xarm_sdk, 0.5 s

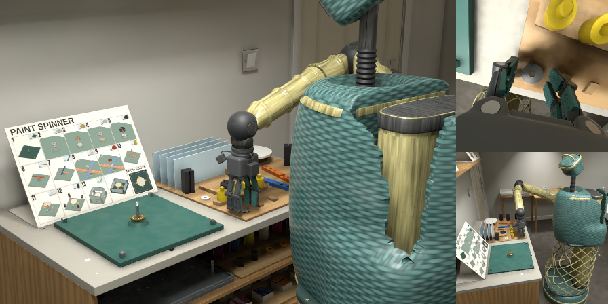R 506 -18 38, -1 0 -100, 14 -99 0, 60. Base. Camera -879 1062 731, 77 -57 -29, -60 -80 -1
arm.set_servo_cartesian([506.3, -18.3, 37.9, -179.9, 0.4, 8.0])
arm.set_gripper_position(454)
base.move(0.0, 0.0, 0.0)

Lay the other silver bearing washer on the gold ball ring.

arm.set_servo_cartesian([506.0, -18.2, 31.0, -179.9, 0.3, 8.0])
